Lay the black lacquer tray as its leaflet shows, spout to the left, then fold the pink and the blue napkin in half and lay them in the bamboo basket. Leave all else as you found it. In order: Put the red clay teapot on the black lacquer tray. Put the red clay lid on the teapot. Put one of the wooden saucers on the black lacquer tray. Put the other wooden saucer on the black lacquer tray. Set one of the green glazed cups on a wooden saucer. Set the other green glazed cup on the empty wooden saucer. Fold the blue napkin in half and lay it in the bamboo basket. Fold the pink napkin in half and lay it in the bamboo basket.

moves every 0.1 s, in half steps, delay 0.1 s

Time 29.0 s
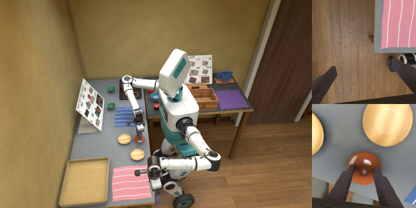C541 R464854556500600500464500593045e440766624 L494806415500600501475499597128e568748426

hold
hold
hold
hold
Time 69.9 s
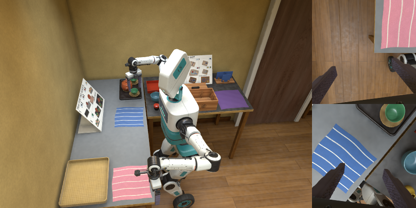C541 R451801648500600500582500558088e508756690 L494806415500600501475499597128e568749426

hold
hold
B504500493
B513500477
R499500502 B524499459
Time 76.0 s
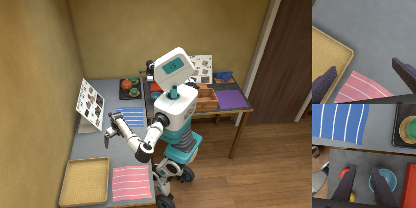C541 R480814659493600499494500600036e551772686 L424808510479597515572505569128e480748437

L419492595519538540500e449540506
L422480610521540544500e444542510
L429470626523544549500e438548516
L445458639522550554500e439546519
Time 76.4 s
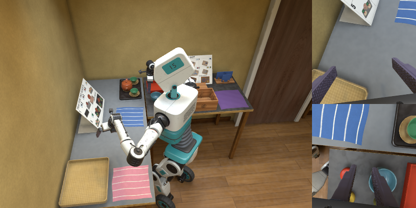C541 R480815659493600499494500600036e551772687 L407807530459584536585520549128e468757439

L463444651525554558500e437546526
L488432661527556561500
L517418666527560566500
L547410662529560567500e434548548
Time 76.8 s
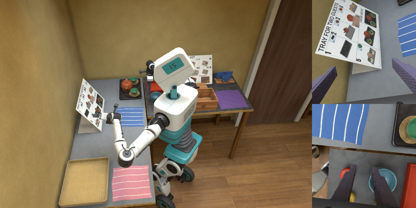C541 R480815659493600499494500600036e551772686 L399796562450555567584550521128e453768445

L565404646532558569500e442538550
L572404616531552570500e456526542
L569412582528544569500
L562426553523536566500
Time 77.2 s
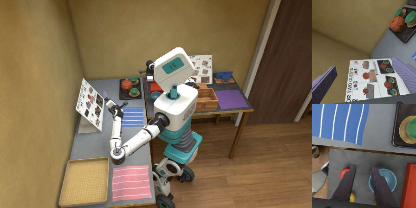C541 R480815659493600499494500600036e551772687 L411776593467516593554584505128e441776456

L559442533520532562500e487510515
L567456524519534561500
L587472521515540559500
L614484523512548557500e479508529
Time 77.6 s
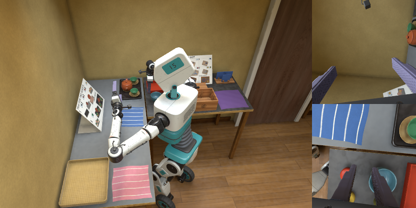C541 R480815659493600499494500600036e550772686 L425763602492490599511599511128e437779460

L641496519507558552500e471506539
L656518512498566549500e464500551
L654544499490568547500e462494559
L637570485481564547500e465490563
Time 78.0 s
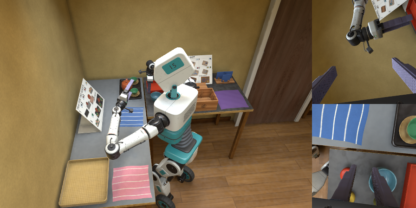C541 R480815659493600499494500600036e551772686 L454762605537490592478595519128e431780469

L610590472473558549500e468484560
L580604464468552553500e471474564
L548614460462544555500e475470561
L515616458460536555500e478468559
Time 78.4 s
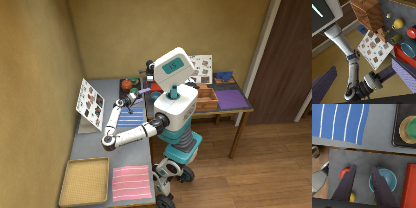C541 R480814659493600499494500600036e551772686 L479781600571525566452586518128e424777482

L485608457460528555500e482466556
L462596458460522555500e486464557
L445582462462516555500e489466551
L432566466465508554500e493464544
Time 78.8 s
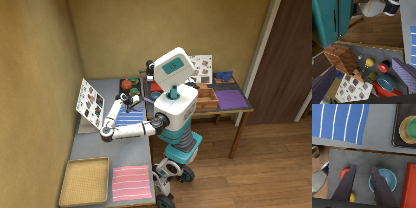C541 R480815659493600499494500600036e551772687 L477804591562569536424564510128e421770494

L426548468469504551500e496464539
L423534473472502546500e498466536
L426522477476498542500e500472532
L433512481480496539500e500478528
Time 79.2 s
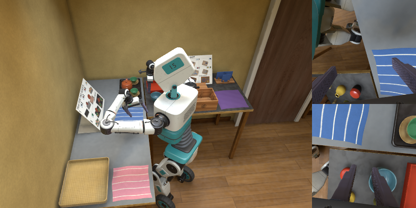C541 R480814659493600499494500600036e550772686 L461816585532593515405532502128e420763502

L443504484483496534500
L452498487487496527500
L461496492491498520500
L473498494492498514500
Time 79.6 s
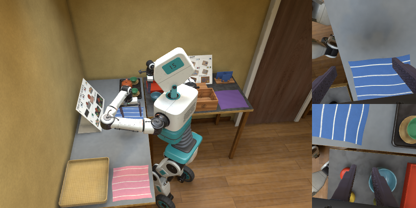C541 R480815659493600499494500600036e551772686 L448817581507600503400507496128e420758507

L486498497495498509500
hold
L498500499
hold
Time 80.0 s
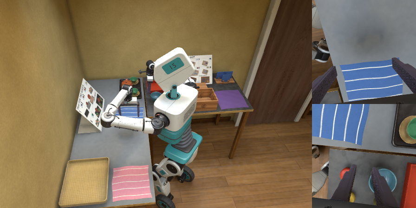C541 R480815659493600499494500600036e551772687 L445817580500600500400500495128e420756509

L500500500
R497502498500496500500 L501504503500500500460
R480514495502478501500e488494500 L499522511504500500460
R459530491501458503500e477494496 L494546522507500499460
R441544487498440503500e461508492 L489570533509502500500e496516503
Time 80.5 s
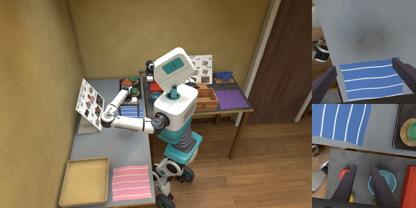C541 R479816658493600499487500599036e549771686 L444819581500600501400500495128e420757509

R429554483498426503500 L488584542511502501500e493552512
R425558483500420504500 L487586543513500501460e494562510
R423558482500420504500 L489584540513500501460e497556510
R423558482498420503500 L490566534511500501469e498538508
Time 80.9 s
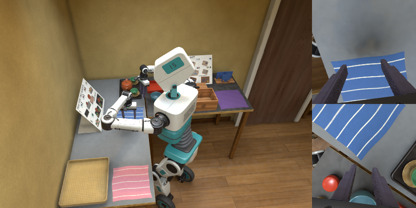C541 R464827655492600494439500579036e539775683 L442836589500600508400500496067e419767512

R423556482497420505500 L492548526509500500500
R424558480496420503500 L498526512
R427554482496424503500 L500506504
R442544486498438503500 L500500500502500501500
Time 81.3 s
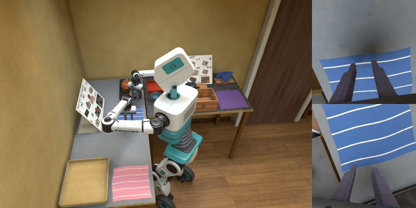C541 R448839651497599488405501531036e523780676 L441847595500599513400500496036e419773514

R458532490499456502500
R477518496499476502500
R492506498501492503500
hold
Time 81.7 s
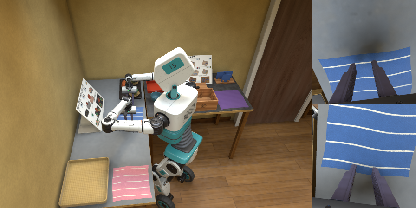C541 R438847649501599485400500496036e512782667 L440847595499599514400500496036e419773513

hold
R495520504500500500500 L496520503
R492540507501498498500 L494540503500498500500
R491548504 L496546503
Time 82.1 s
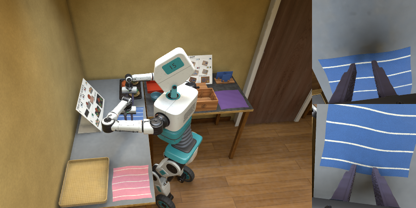C541 R438848649500599486400499496036e512783667 L440848595499599514400500496036e419774514

R495540502 L499540502500498500500
R499530502 L500530500
R500520500 L499520502
R498510499 L500510500
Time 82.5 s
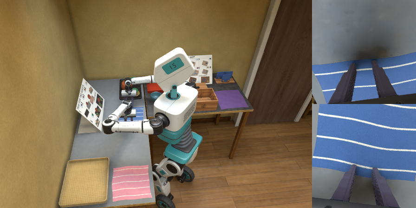C541 R436857650501599486400500495036e511786665 L440857595499599514400500494036e420778515

hold
hold
R500506500500500500490 L500506500500500500490
R499506502500500500490 L499506502500500500490
R500506500498500499490 L500506500500500500490
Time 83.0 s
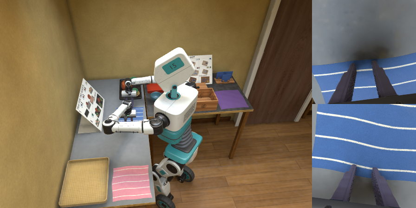C541 R436858650501599487400500495036e511787665 L440857595499599514400500494036e420778515

L498506499500500500490
R500506500500500500490 L498506499500500500490
R499506502500500500490 L500506500500500500490
R500506500500500500490 L498506499500500500490
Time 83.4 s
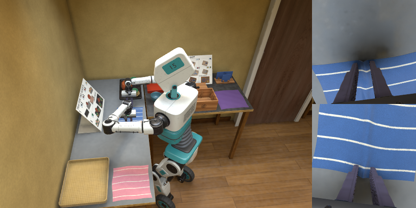C541 R436858650501599487400500495026e511787665 L440857596499599514400500494020e420779515

R500506500500500500490 L499506497500500500492
R500506500500500500490 L499506497500500500492
R500506500498500499492 L498506499500500500494
R500506500498500499492
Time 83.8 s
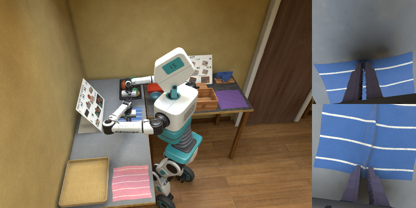C541 R436858650500599487400500495010e511787665 L440857596499599515400500494008e420779514

R500506500500500500495
hold
hold
L499506497498500499495
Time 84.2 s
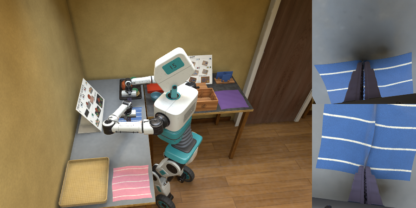C541 R436858650500599487400500495002e511787665 L440857596499599515400500494004e420779514

hold
hold
R500482500 L499482497
R500458500 L499458497
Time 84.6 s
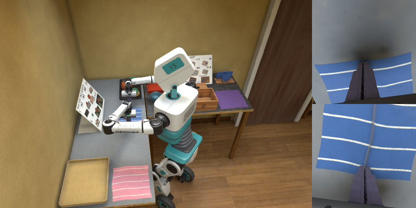C541 R436858650500599486400500495002e511787665 L440857596500599514400500494002e420779514

R500440500 L500442500
R503436499 L500438500
R502424501 L500426500
R500410500 L499412502
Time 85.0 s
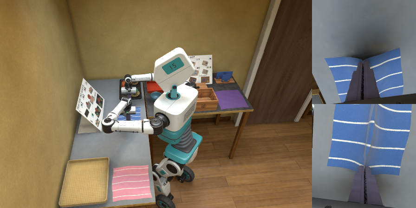C541 R436847650500599486400499495002e511782666 L440846595500599514400500494002e419774513

R500402500 L500402500e503446504
R500400500 L500398500
R500398500 L500398500
R500398500 L500400500
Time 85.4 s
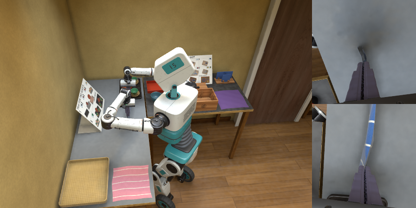C541 R436826650500599486400499495002e510771666 L439826595500599514400500494002e420763513

R501398498 L500400500
R500402500e489436478 L500402500
R500420500e489442478 L500418500
R500440500e495454481 L500440500
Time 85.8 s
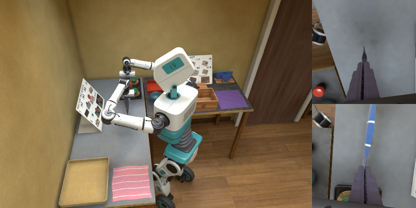C541 R436804650500599486400500495002e508759663 L440804595500599514400501494002e421753514

R500468500e497472489 L500468500
hold
hold
hold
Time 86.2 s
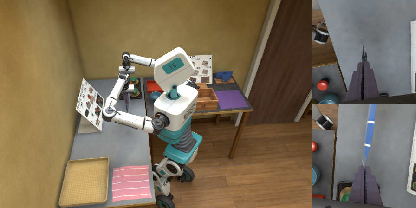C541 R436795650501599486400500495002e507752660 L440795595500599514400501494002e422749515

R500500500
hold
B500500498
B500500489
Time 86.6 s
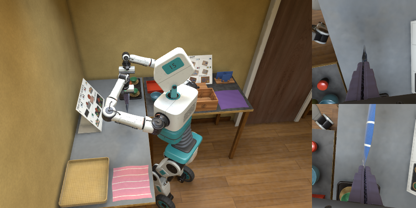C541 R436795650500599486400500495002e507752660 L440795595500599514400501494002e422749516

B500500475
R501500503 L501500503 B500500461
R503500504 L501500503499500502500 B500500448
L501500503 B500500438
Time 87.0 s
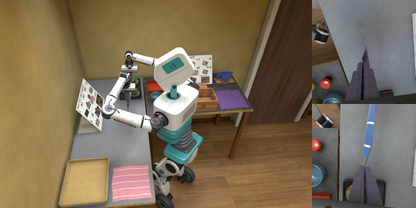C541 R443795657500599487400500501002e515752662 L443795602501599514400501501002e420749524

R502500501 B500500432
R502500501 B500500428
B500500428
B500500431
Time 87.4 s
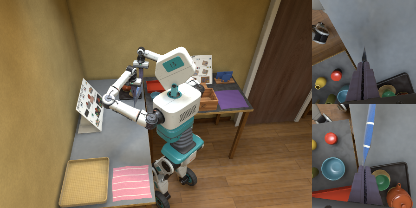C541 R466795674497599487402500521002e538752666 L455795621503599513402500521002e417749549

B500500437
B500500446
B500500458
R498500499 B500500472
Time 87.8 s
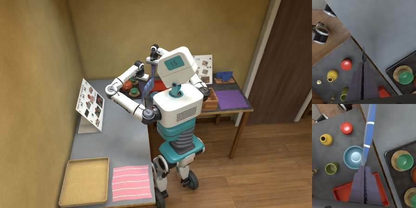C541 R491795686494599487408499540002e560752664 L470795636505599512408500540002e419749573

B500500486
R497500498 L497500498501500498500 B497500499
B489500509
B479500518
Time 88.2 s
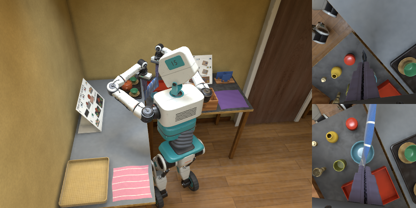C541 R498796688493599488410500545002e565752662 L474795640506599512410500544002e420749578

B470499525
R499498497 B461499532
L499498497 B453498539
R499498497 B446498545
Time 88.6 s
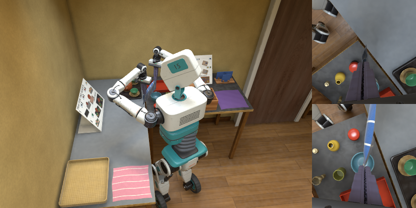C541 R494796674495599487407500538002e563752653 L474796624506599513407500538002e424749559

B441498549
B437497552
R500500500 B434496555
B432496557
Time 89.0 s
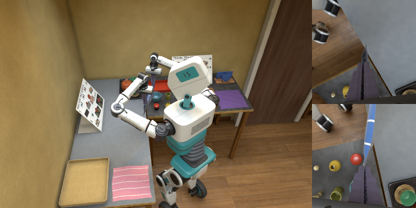C541 R490795644497599487403500524002e561752633 L477795591504599514403500524002e437749520

L501500498499498502500 B432497557
B433497556
B435497554
B440497550
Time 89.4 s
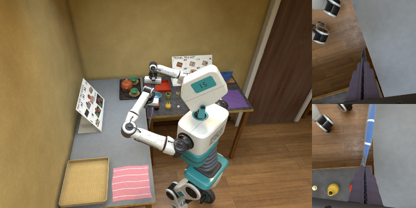C541 R490795608499599487400500507002e562752610 L487795554501599514400500506002e460749477

B445497546
B452498541
B459499534
L499500502 B468499527
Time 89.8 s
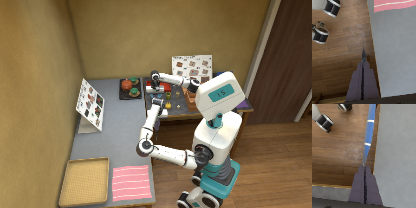C541 R496795580501599487400500493002e566752592 L500795525499599514400500492002e484749445

B477499520
R500502504 L500502504 B486500512
B496500505
B507500509
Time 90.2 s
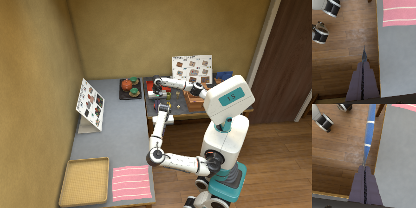C541 R500795567501599487401500486002e569752584 L507795513498599514401500485002e497749433

B517500521
B526501535
L497500498501500498500 B535502547
R497500498501498498500 B542503557
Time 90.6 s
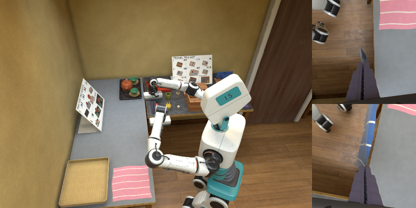C541 R489795564502599486402499481002e558752585 L500795511497599513402499480002e494749429

L497502498 B548503566
B553503571
R499500497 B555503574
B555504575
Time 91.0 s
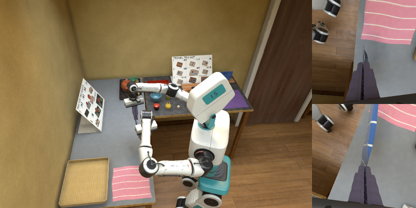C541 R456795547506599487408500461002e519752579 L477795496495599513408500461002e487749415

B554504573
R501500498499500502500 B551504568
R500500500 B545503561
B538502552
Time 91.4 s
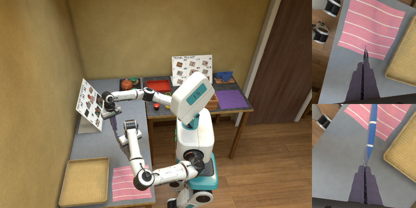C541 R423796520508599489418500442002e478752566 L454795475492599512419500442002e482749399

B530501541
R501498503 B521501529
L501498503 B511500516
R503498504 L503498504
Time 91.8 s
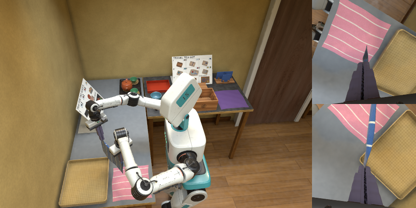C541 R406796501509599490427500432002e455752554 L444796461491599511427501432002e481749388

hold
hold
hold
hold
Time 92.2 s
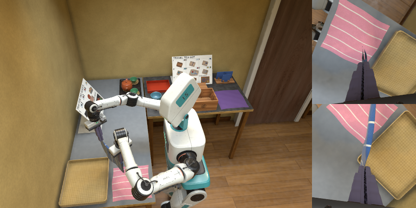C541 R406795500509599490427499432002e454752554 L444795461490599510427500431002e481749388

hold
hold
hold
hold
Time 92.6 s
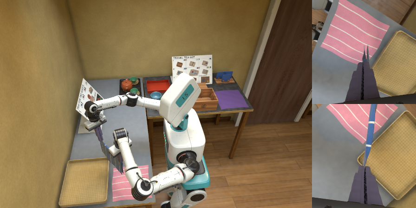C541 R406795500509599490427500431002e454752554 L443795460491599510427500431002e481749388

hold
hold
hold
hold
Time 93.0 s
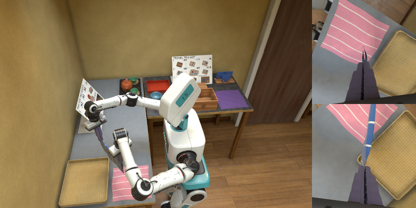C541 R406795500509599490427500431002e454752554 L443795460491599510427500431002e481749388

hold
hold
hold
hold
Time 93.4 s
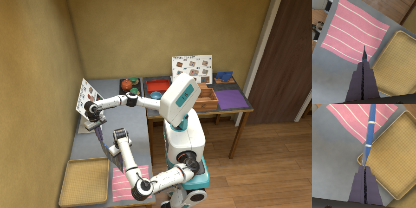C541 R406795500509599490427500431002e454752554 L443795460491599510427500431002e481749388

hold
hold
hold
hold
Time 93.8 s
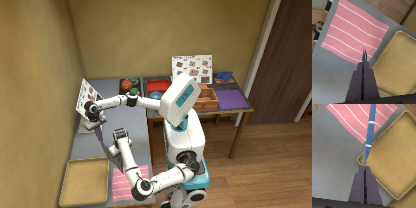C541 R406795500509599490427500431002e454752554 L443795460491599510427500431002e481749388

R480506495492510509500 L466506483492508509500
R457514492485522519500 L427514466483516518500
R440520489479532525500 L400520458478522527500
R433520485476536530500 L387520452477526533500
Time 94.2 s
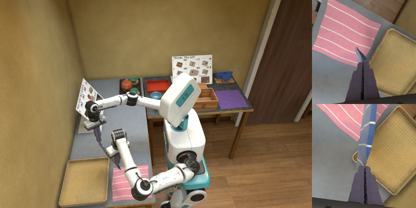C541 R402797499501599484422491438002e454754558 L436797457485599505424492436002e480750389

R433520481476538535500 L380520448478526536500
R431520480478538538500 L377520449480526539500
R431522480482538540500 L374522450482526540500
R432522478483538539500 L375522453484526541500e505526482
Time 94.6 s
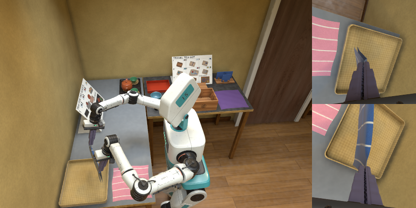C541 R387801496471592473414462465002e454760568 L411801447461592495419463455002e479753389

R433522476487536536500 L378524456487526539500e504528484
R433526476489532535500 L382526461490524538500
R435530477492526530500 L390530468493520533500
R436534480495520525500 L399534475495516525500
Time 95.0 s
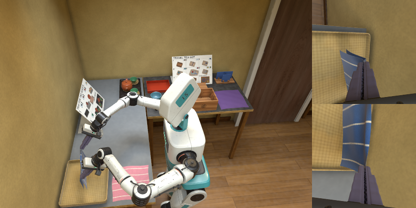C541 R372806491441577476422437492002e454764569 L384807437437577496426438474002e480760386

R434538486497516517500 L410538481496512519500
R435542489500512512500 L419540484499508513500
R437544490501506507500 L429542488500504509500
R440544492500502504500 L436544492500502504500
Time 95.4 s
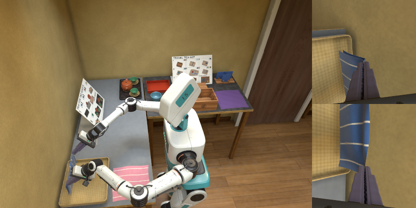C541 R358815487429568482431428502002e452770559 L364815433427568501433428482002e476768390

R446540495 L444542494
R455534498 L455534495
R473520499 L474518497
hold
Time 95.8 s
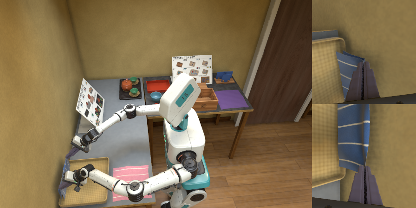C541 R346823486427566483432427503002e451775547 L352823431426567501434427483002e471773400

L499498502
hold
hold
hold
